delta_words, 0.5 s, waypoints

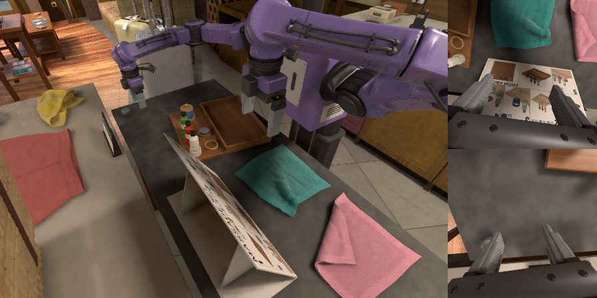R -384 580 940, 1 100 -1, 60 -1 -80, 65. L 77 350 481, 0 100 0, 49 0 -87, 94. Base. Camera 673, -2 68 73, 100 2 0

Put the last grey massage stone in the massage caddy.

R left 95 down 38 away 45 tipleft 1 L right 0 B500500500
